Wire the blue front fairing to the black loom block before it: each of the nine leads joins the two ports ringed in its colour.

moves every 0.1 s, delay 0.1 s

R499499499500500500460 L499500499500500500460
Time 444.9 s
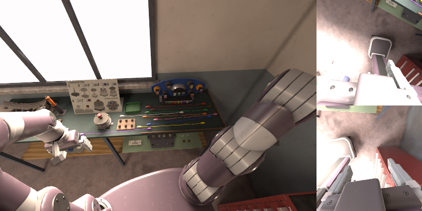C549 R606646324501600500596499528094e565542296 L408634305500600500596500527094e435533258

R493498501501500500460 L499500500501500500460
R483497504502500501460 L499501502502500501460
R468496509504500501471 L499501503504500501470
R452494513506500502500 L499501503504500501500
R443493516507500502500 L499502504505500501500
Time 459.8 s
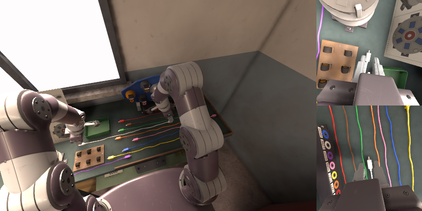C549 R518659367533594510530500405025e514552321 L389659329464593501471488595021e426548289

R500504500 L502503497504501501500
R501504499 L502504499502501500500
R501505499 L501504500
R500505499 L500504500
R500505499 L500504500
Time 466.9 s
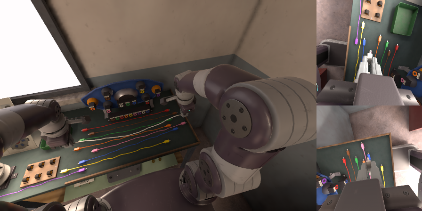C549 R530621345516597517528512405012e530532276 L404621309476597506472487595012e440532248

hold
hold
hold
hold
hold
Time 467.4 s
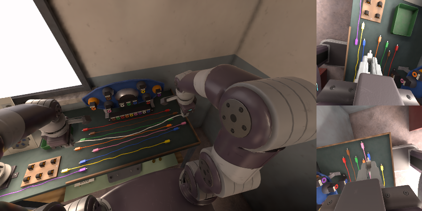C549 R530621346517597517528512405012e532532277 L405621309476597506472487595012e441532249

R499500500500499500500 L500500500500501500500
R494503502500495499500 L504501505500505500500
R488508505500490499500 L510504513499510501500
R479514510500482498500 L516507523498518501500
R471519513499476498500 L521510530498524501500
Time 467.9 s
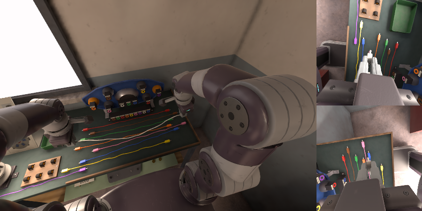C548 R527623347516597518537511408012e531532281 L408622313476597507482488598012e440532252

R467521515499472497500 L523511533498527502500
R467521516500471498500 L524511534499528502500
R467522515501471498500 L525511534499529502500
R466522515501472498500 L525511534499529502500
R466521514501472498500 L525511534499529502500
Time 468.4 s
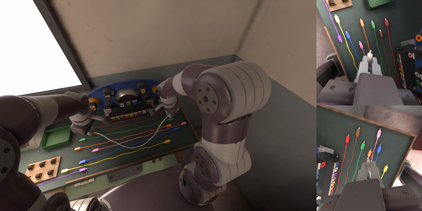C549 R510634355512596524577507437012e523536294 L420628330477596515531493595012e440534265

R466521515502471498500 L525512534499528502500
R466522515502471498500 L526511534500529503500
R466522515502471498500 L526511534501529503500
R466520515503471499500 L525511534501529502500
R466520514504471499500 L525511534501528502500
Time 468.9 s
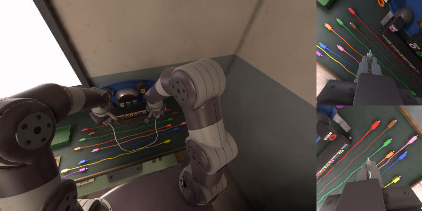C549 R493646364503595530598503483012e514542306 L434635348482595524573497568012e443539278

R466522514504471499500 L526511534501528503500
R468523513503473499500 L524511534501527503500
R476523510502480500500 L516509531501521502500
R486522505502488500500 L508507526502513500500
R495516501 L502503517502506500500
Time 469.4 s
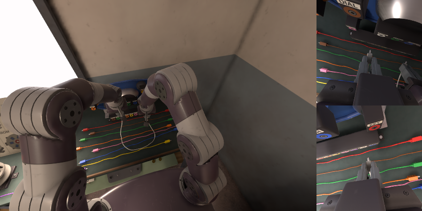C549 R478658370491594533597500526012e506551315 L445641364489595531595501531012e446545290

R499509499 L499501509501502500500
R500503499 L499499503
hold
hold
hold
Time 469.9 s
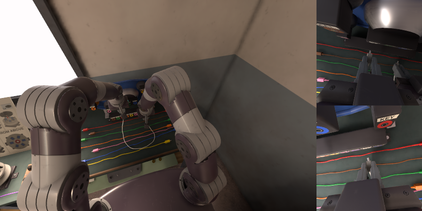C549 R477662371490594533596500528012e505553316 L445641368491594532596500528012e446546292

R500498505 L500499504
R499498511501500500500 L501498508501500500500
R497498513 L500498511
R497499511 L498499510
R496498510 L496499510
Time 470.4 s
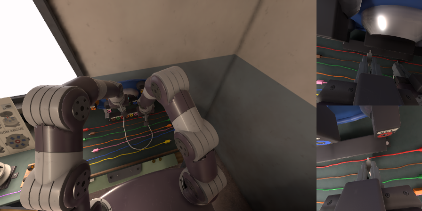C549 R476661376491594534596500528012e504554319 L444641372491594533596500528012e445548295

R496499510 L496499510
R496498513 L496499513
R496498515 L495499515
R496498515502500501500 L496499513
R497498510
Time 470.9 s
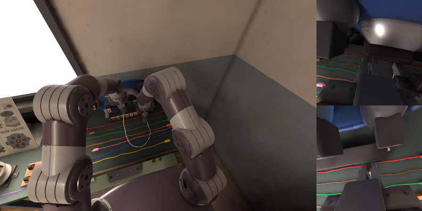C548 R474661381491594532596500528012e503557324 L443641377491595530596500528012e444551301

R498498507 L498499507
R499498502 L499499503
R501499498 L500500498
R502499495 L501500495
R502499494 L501500495
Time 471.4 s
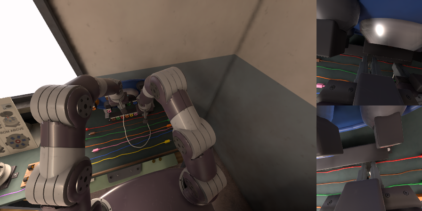C549 R475662378490593534596500528012e504555320 L444641375491594533596500528012e445549296

hold
L501499495
hold
R501498496 L501499497
R499498503 L499498503
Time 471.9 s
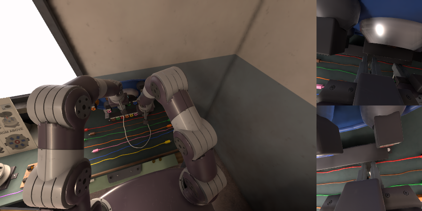C549 R475662378490593535596500528012e504555319 L444641374491594534596500528012e445549295

R497497510 L497498510
R497498511 L496498512
R497498510
R498498506 L498499507
R499498502 L499499503
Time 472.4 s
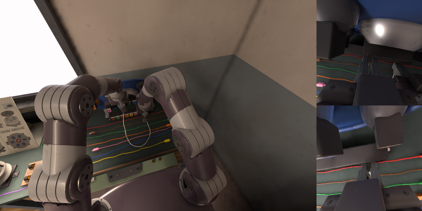C548 R474661381491594533596500528012e503556323 L443641377491595531596500528012e444551300

R500499500 L500500500
R501499498 L500500499
L500500499
L500499499
hold
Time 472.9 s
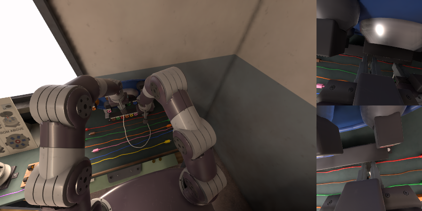C549 R475662379490593534596500528012e504555321 L443641376491594533596500528012e445550297

hold
R500499499500500500510 L500499499500500500510
R500499499500500500507 L500499499500500500507
hold
hold
R501494497 L501495497
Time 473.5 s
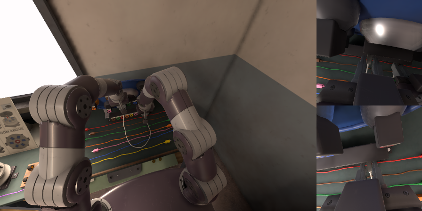C549 R475661379490593534596500528019e504555320 L443641375491594533596500528019e445550297

R502486494 L502487494
R505481493500503500500 L499482491500498500500
R508481495500507501500 L493484489501493500500
R513487499500514501500 L483494489501487499500
R519495504499521502500 L474505488501480498500
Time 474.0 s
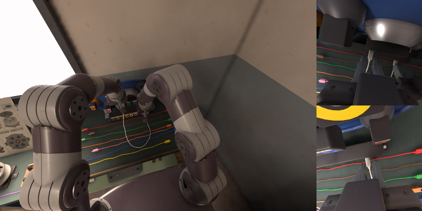C549 R478654377491593535598501521019e507550316 L442635372489594533594499534019e444546292

R522499507499525502506 L468512488501475497506
R523501508500527503500 L466514487502473498500
R524500507500527503500 L465513486502473498500
R524500507500527503500 L466513486502473498500
R524500507501527502500 L467513487502473499500
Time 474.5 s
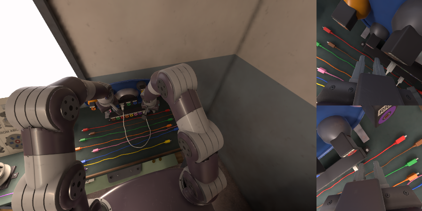C549 R489654380503594535597506476025e510551318 L425642366480594528570493571025e439547292

R523500508502527502500 L466514487502473499500
R524500507502528502500 L465514486503473499500
R524500507502528502500 L466513486503474500500
R524500506502527502500 L466513486503474500500
R523500507502527502500 L467513487503473500500
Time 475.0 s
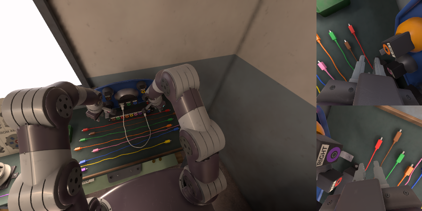C549 R502655384516593533573511433025e512553321 L407649360471593520529489595025e433551295

R523500507502527502500 L467513486503473500500
R523501506502527502500 L466513486503473501500
R521500505502524501500e503505506 L470511487503477501500e486508509
R516500504502519500500 L477509490502482501500
R511499503502512500500 L486505494502489501500
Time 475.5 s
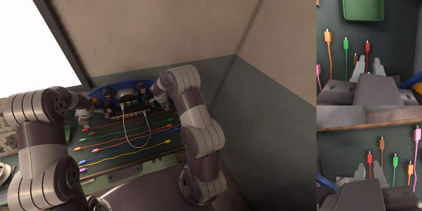C549 R513656388526593526536516408025e515557324 L390657353464593510485484597025e426555299

L494502497501495501500
R501499499
hold
hold
hold
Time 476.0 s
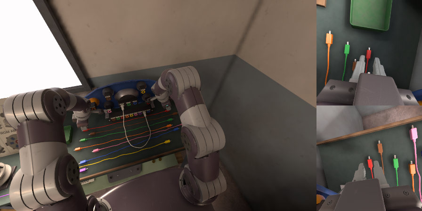C549 R515656388528593526529517406025e515557325 L387658353463592508478482596025e425556299

R500505500502501501500 L499504499500499500500
R500511500505501501500 L496510499500497500500
R499516500506501502500 L494517500500496500500
R498518500505501502500 L494519501500496500500
R499517501503501501500 L496517501
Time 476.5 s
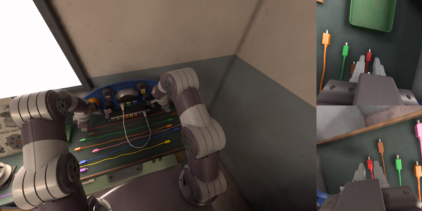C549 R514662389526591531527524407025e514560326 L385665353463593506473483595025e423561303

R499513502 L498512501
R500507501 L500508501
R500504500501500500475 L501505500500500500475
hold
R500501499
